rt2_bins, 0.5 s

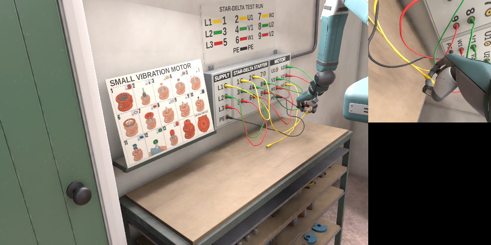R 474 -300 990, -5 -41 -91, 99 -11 -1, 0, tips 18 36 106, 19 57 109, 7 45 62. Camera -184 1025 1472, 72 -61 -33, -66 -74 -9

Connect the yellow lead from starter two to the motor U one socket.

0 100 116 138 109 187 189 255 128 126 128 128 129 128 128 128 128
